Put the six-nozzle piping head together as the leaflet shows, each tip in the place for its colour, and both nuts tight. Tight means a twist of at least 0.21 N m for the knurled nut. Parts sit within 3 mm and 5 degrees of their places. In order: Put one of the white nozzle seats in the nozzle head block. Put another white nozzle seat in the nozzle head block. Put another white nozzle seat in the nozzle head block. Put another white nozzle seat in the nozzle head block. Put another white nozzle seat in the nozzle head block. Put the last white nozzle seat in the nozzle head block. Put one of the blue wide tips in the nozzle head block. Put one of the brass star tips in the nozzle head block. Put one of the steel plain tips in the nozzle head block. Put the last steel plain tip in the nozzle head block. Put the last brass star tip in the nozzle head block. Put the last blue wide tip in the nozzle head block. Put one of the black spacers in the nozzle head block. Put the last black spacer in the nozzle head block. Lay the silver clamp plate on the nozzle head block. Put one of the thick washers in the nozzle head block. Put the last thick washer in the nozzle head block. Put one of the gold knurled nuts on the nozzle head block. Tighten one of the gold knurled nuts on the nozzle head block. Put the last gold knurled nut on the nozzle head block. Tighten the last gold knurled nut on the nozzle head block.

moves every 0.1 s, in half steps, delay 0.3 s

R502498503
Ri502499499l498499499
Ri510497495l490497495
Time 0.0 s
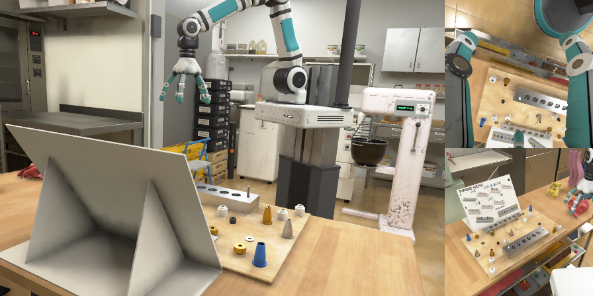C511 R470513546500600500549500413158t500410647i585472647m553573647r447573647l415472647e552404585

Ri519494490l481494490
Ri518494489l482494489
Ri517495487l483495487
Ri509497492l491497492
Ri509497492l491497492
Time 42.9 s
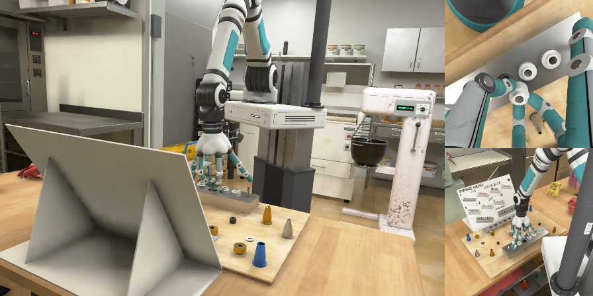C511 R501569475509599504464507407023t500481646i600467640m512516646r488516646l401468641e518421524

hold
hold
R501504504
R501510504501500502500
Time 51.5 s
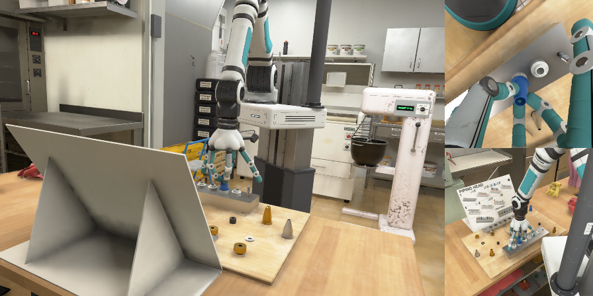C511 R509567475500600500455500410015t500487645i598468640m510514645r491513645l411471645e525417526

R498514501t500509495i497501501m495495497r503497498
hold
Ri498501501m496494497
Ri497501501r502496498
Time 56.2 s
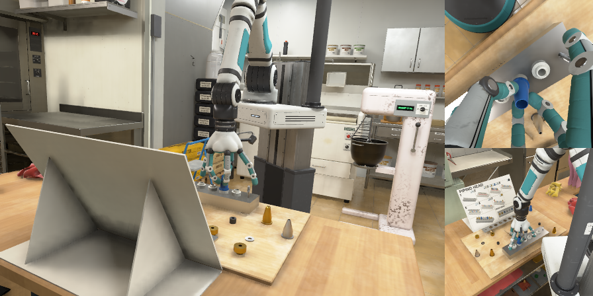C511 R508569475503600499455500411016t500486646i589471645m512514645r490512645l411471645e524419525

R501500502m501500500r500501500
Rt500500499m501501500r499502500
R500496503t500499500i502499499m501501500r499502500l498500499
R501478502t500494500i503499499m503505500r497505500l497499499
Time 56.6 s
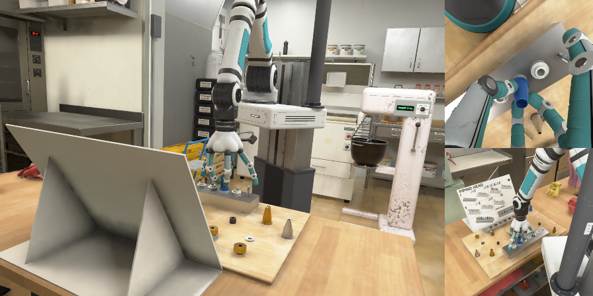C511 R509569475503600499455500410019t500484647i589471645m513515646r489512645l411471645e524419525

R506460498500498500500t500490500i513496493m504507500r496507501l487496493
R526456478500492500500t500492500i516495490m503506500r497506501l487496492
R547464455501484502500t500496500i514495490m501503500l490497493
R560484440500480503500i511496492m499500501l490496491
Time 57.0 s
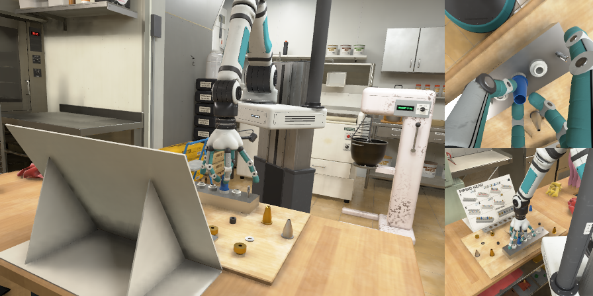C511 R509566474503600499456500410026t500480646i592470644m515518646r487515645l408470644e524418526

R565504434500478503500i507498494r500501501l488496490
R565518434501478502500i505499496
R565524437500478500500l494498494
R562530439498478501500l497499497
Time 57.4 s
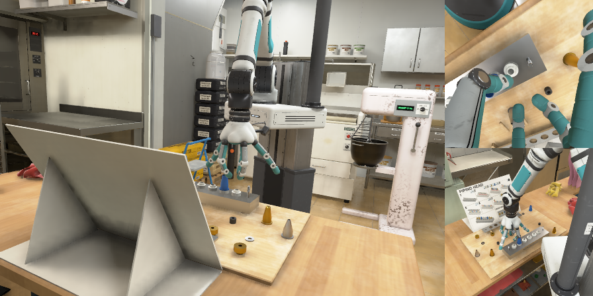C511 R519560464501600499467500406036t500474646i609464632m516522646r485520646l396466637e530416526

R557532445498480501500
R543532461498486501500
R526526475499492498500
R512514489499496498500
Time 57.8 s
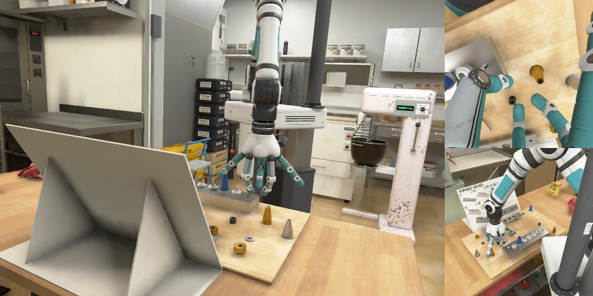C511 R533567449500600500483500401036t500474646i613464629m516521647r485521647l388464630e537424516

hold
hold
hold
R501514502
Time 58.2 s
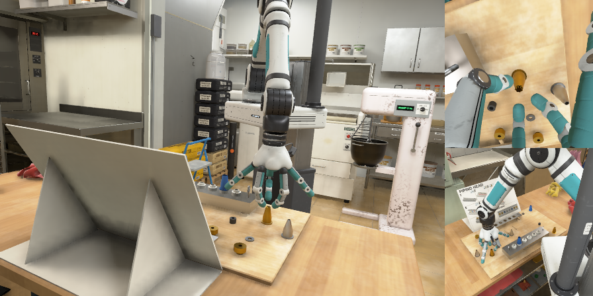C511 R538571444500600500489500401036t500474646i613464629m516521647r485521647l387463629e540430510

R501528502
R500534503
R500534503t500501501m499498500r502498500
R500526503t500504501m497496500r504495500
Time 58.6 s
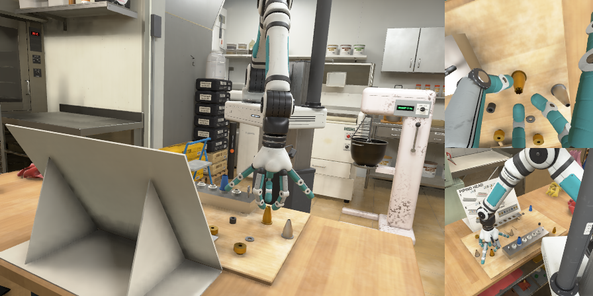C511 R538574444500600500489500401036t500474646i613464629m516521647r485521647l387463629e540431509

R501516504t500505500m497496500
R501506502t500506500m497495500r504495500
Rt500506500m497495500r504495500
Rt500506500m496495500r504495500
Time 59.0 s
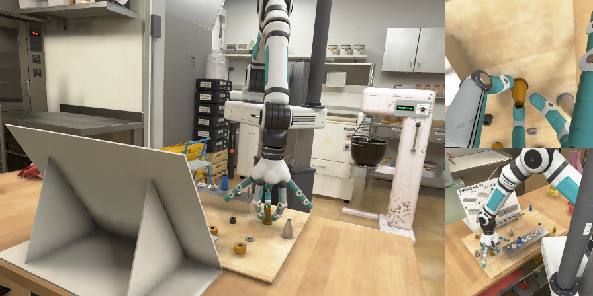C511 R538581444500600500489500401030t500476647i613464629m514519647r487518647l387463629e540436505

Rt500506499m496495499r501498499
Rt500501499m496495499
Rt500506497i499500501m497497498r504494497l501500501
Rt500509495i496501504m496494496r506491495l505502505
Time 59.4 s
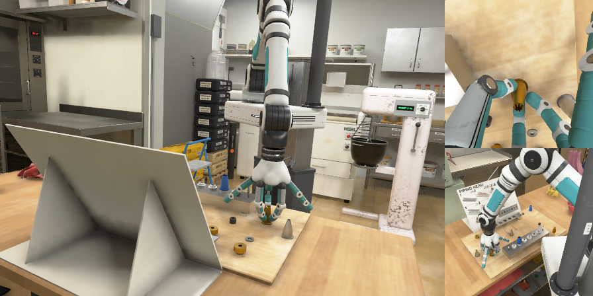C511 R538581444500600500489500401019t500482648i613464629m511514647r490514648l387463629e540436505

Rt500510495i494502505l506502505
Ri493502506m496494496l506502505
R500494503i494502505l506502505
R499478506i494502505l506502505
R496460511500504500500i494502505l506502505
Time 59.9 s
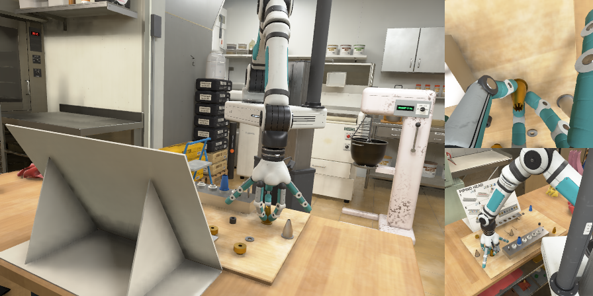C511 R538581444500600500489500401017t500483647i608465634m510513647r490513647l392465634e540436505

R484442525500510500500
R471432542500514500500
R461432554500518500500
R455438561500522500500
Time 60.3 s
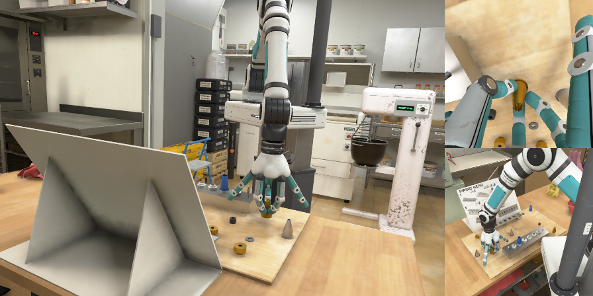C511 R537575445500600500487500401017t500483647i601467639m510513647r490513647l399467639e540433507

R453448565500524500500t500511494m495493495r506491495
R450462567501526502500t500512494m494493495r507490494
R453492565501524502500t500510495m495494496r506491495
R460520557500520500500t500511494r506490494
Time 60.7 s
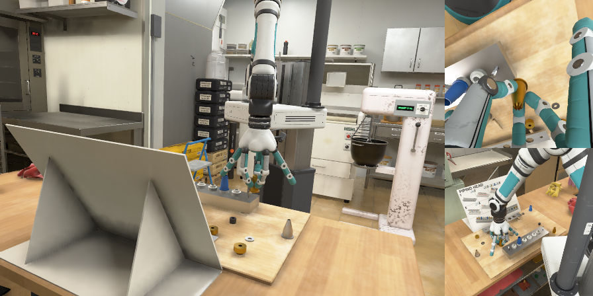C511 R528561457500600499472499404016t500483647i600468640m509512647r491513647l400468640e536421520

R476536535500512500500t500510495r506491495
R491536514501506502500t500509496m496496497r505492496
R498522504
R501506502500500500500
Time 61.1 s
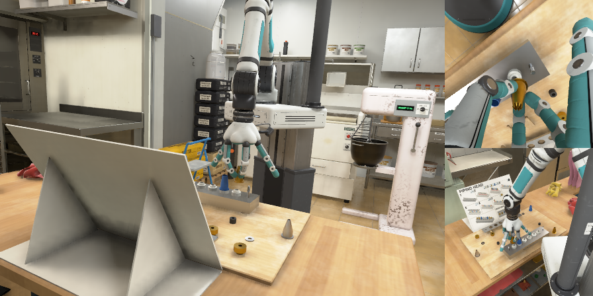C511 R519562470500600499456499410016t500484647i600468640m509512646r491513647l400468640e532415528

hold
hold
R500502503501500502500
R500506500502500503500
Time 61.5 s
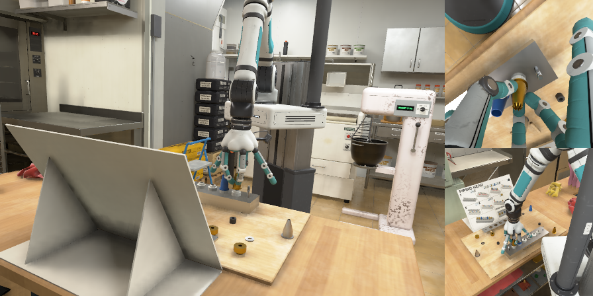C511 R518566470500600500455500411016t500484647i600468640m509513646r490513648l400468640e530418524

R500510500
R501510502
R500508503
R500506503
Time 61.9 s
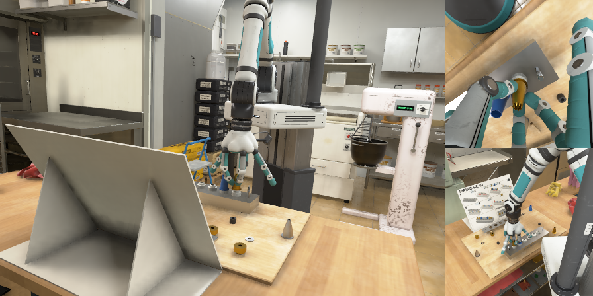C511 R518567470499600501455500411016t500484647i600468640m509513646r490513648l400468640e531418524

hold
Rt500509495m497495497r505491495
Rt500510494m496494497r506490494
Rt499511493m495493496r507489493
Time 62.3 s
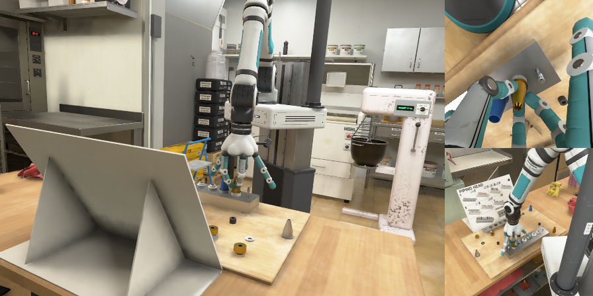C511 R518569470499600501455500411016t500484647i600468640m509513646r490513648l400468640e530420522

Rt500509495m496495497r505492495
Rt500503499m499498499r502497499
R500498503t500500501m500501500r500501500
Rt500499500r499501500
R501498502m501501500r499501500
Rt500499499m501501500r499501500
R500494503t500497500m502503500r498502500
R501478502t500494500i504499497m504505500r496506500l496499497
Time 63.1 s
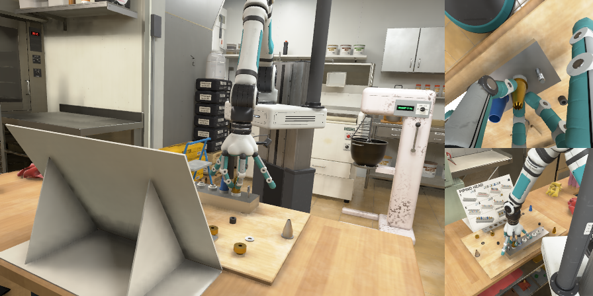C511 R518569470499600501455500411019t500482648i600468640m510513647r490514648l400468640e530420522

R505460496t500493500i507498495m505507500r495507499l492497493
R521452474i507497494m503505500r496505499
R538456447i507497494m502503500r498502499l494498495
R549474429i507498494
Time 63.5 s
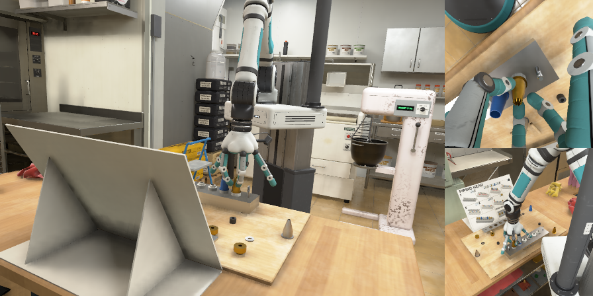C511 R518566470499600501455500411028t500477647i601467639m513517646r487518648l399467639e531419523

R553490421i506498495l490497491
R555502419499500498500
R555510419
R554518422l495498495
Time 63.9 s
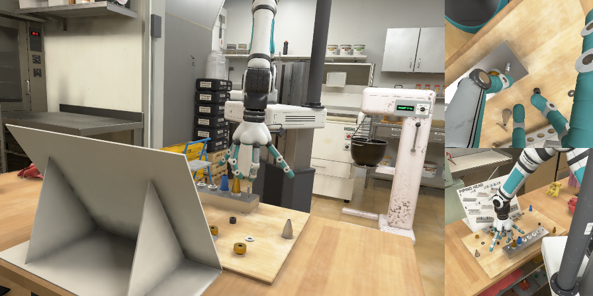C511 R527559457498600501455500411036t500474647i610464632m515521646r484521646l396466637e535418523

R553522423l498499498
R551530427l498499498
R545536434498500497500i501500499
R533536453l496499496
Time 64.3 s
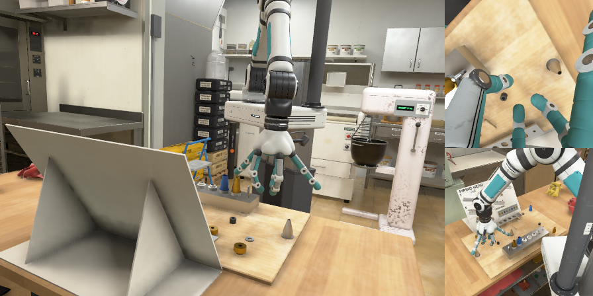C511 R539562439499600501455501411036t500474647i612463630m515521646r484521646l391464633e540427513

R516530475
R507516492
R503504500i502499498
hold
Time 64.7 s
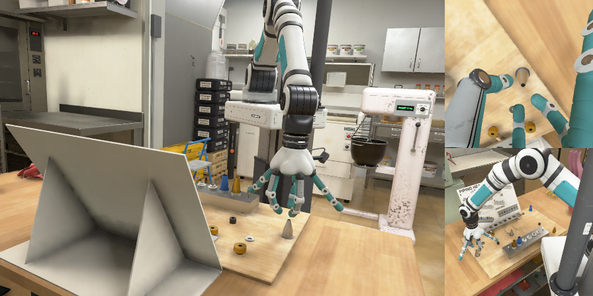C511 R548570426500600501455501411036t500474647i611464631m515521646r484521646l391464633e545439503

hold
R500512503
R500528503
R500538503
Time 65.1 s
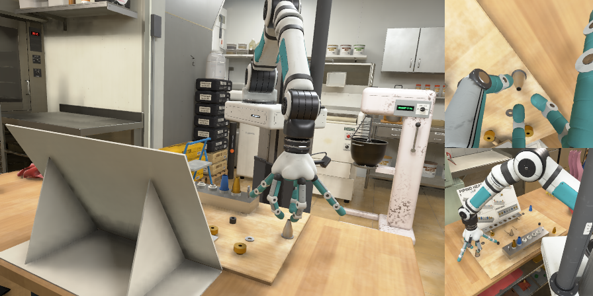C511 R548572425500600500455500411036t500474647i612463630m515521646r484521646l391465633e545441502

R501536502t500503499m499499500r501499500
R500526503t500506499m497496500r503496500
R500516503
R500506503t500504500m497496500r503496500
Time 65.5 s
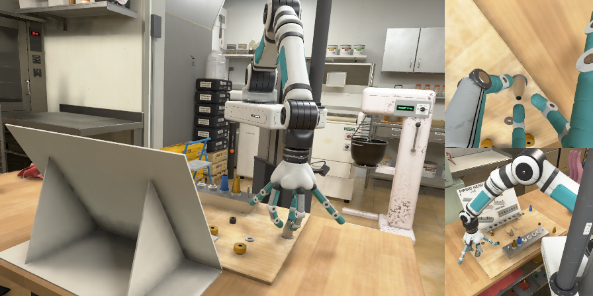C511 R548578425500600500455500411036t500474647i613463629m515521646r484521646l391465633e545444500

Rt500504500m497496500r503496500
Rt500504500m497496500r503496500
Rt500504500m497496500r503496500
Rt500499500m500499500r503496500
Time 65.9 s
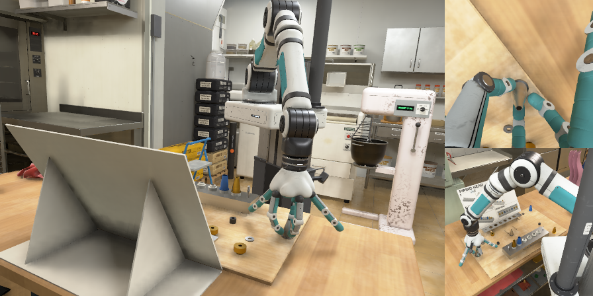C511 R548582425500600500455500411025t500480646i613463629m512517647r488517647l391465633e545447498

Rt500502499m498498499r501498499
Rt500506497i498501502m496495497r503496497l498499498
Rt500509496i494502505m495494496r504495496l502501502
Ri493502506l505502504
R500496503i494502505m496494496l506502505
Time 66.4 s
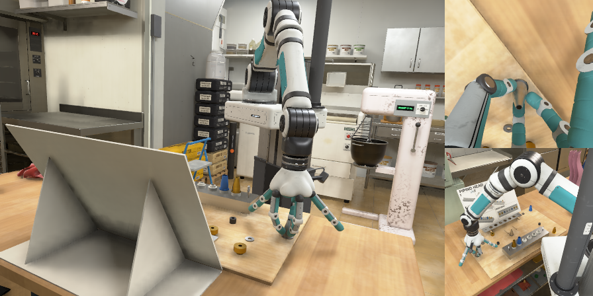C511 R548581425500600500455500411020t500481647i613463629m511514647r490513647l391465633e545447498

R496480508i494502505l505502504
R488460517i494502505l505502504
R469444538i494502504l503501502
R453438557
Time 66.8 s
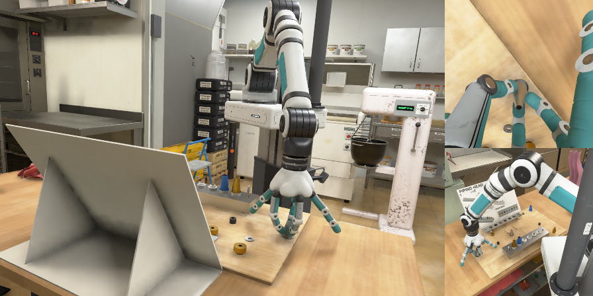C511 R548582425500600500455500411018t500483646i606465635m510514647r490513646l396466637e545447498

R443438567t500509496i497501502m496493497r504494497
R441442571t500510495i495502503m496492496r504494496
R439446573t500511494m495492495r505493495
R439450573i497501502
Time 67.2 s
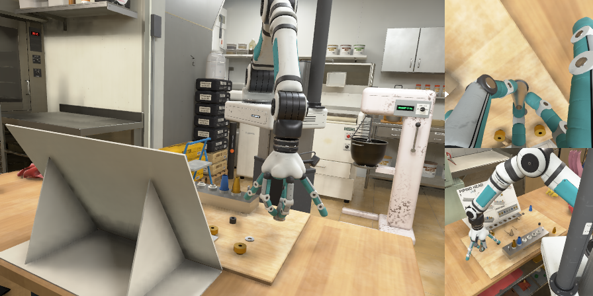C511 R542571432500600500455500411018t500483646i599468640m510514646r490513646l401468641e542436505

R438454574i497501501m494491495
R435458576l497499498
R434464579
R433474580i497501501r504493496
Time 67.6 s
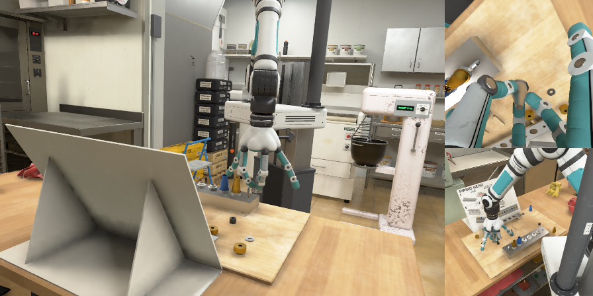C511 R528559448500600499455500411017t500484646i595469643m510514647r491513646l403469642e536422518

R433488580
R435508576
R445538563
R460562547
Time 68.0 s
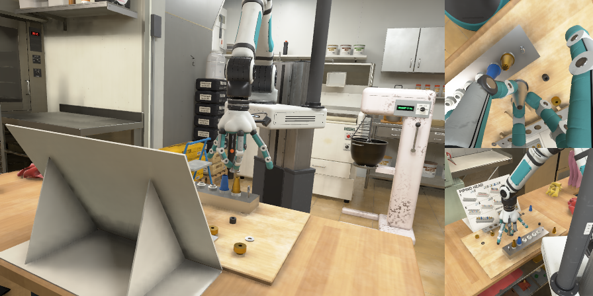C511 R513552464501600499455500411017t500484646i592470644m510514647r491513646l401468641e530413531

R479564528
R494550512
R501526504
hold
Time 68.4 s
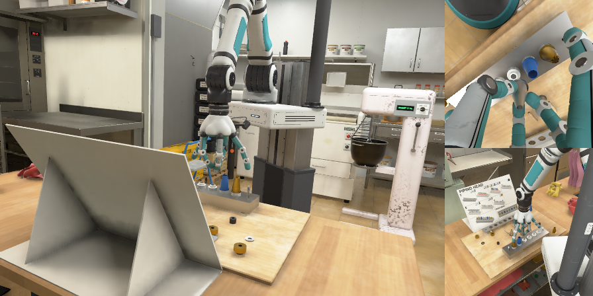C511 R501559478501600500455500411017t500484646i590471645m510514647r490513646l401468641e524414533

hold
R500502503497500500500
R498508504
R498510504
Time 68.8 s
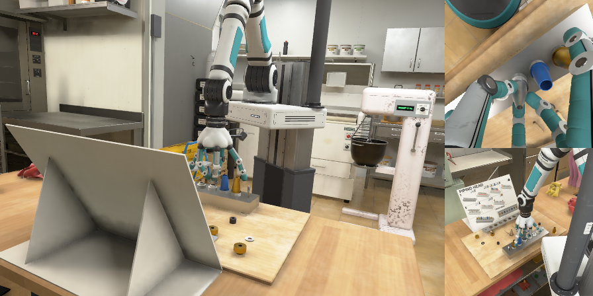C511 R500567479500600500455500411017t500484646i590471645m510514647r490513646l401468641e521417528

R500508503
R501508502
R501506502m495490494r504494497
hold
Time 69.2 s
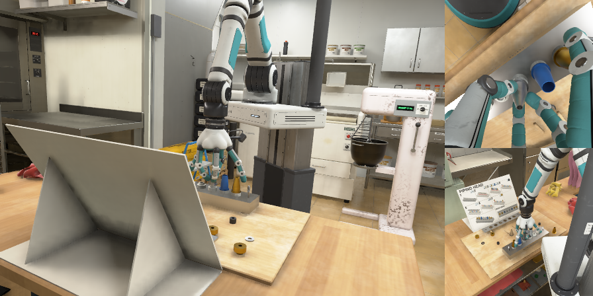C511 R500568479501600499455500411017t500484646i590471645m510514647r490513646l401468641e520418528

R500500503
hold
hold
R502496503t500508496m496493496r503496498
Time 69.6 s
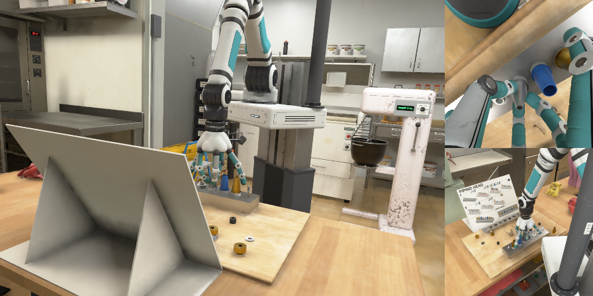C511 R500570479501600499455500411017t500484646i590471645m510513647r490513646l401468641e520419526

Rt500503499m499498499r501498499l499500500
Rt500499500m501500500r500500499
Rr499500500
Rm500501500r499501500
